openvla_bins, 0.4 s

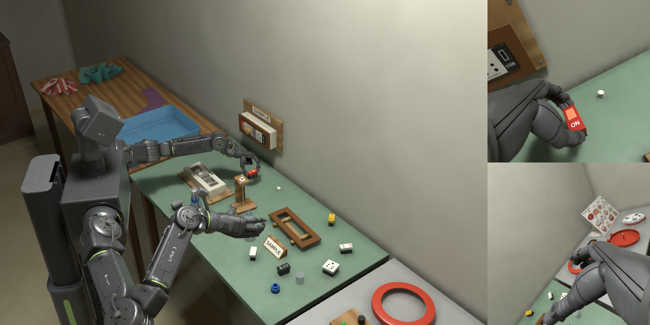R 14 150 1520, 50 -15 85, 83 35 -42, 81, tips 13 -10 103, 18 89 104, 3 90 105, -11 90 102, -24 88 86. L 36 38 2272, 30 92 25, -85 38 -37, 40, tips 13 -13 104, 19 -65 105, 5 -65 105, -8 -34 50, -18 -33 45. Base. Camera 1378, -4 -83 -56

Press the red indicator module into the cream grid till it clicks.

128 128 128 128 128 128 255 128 128 128 128 128 128 128 128 128 128 128 128 128 128 128 62 105 139 127 124 125 79 128 128 128 128 128 128 128 128 129 128 127 127 128 127 127 128 128 128
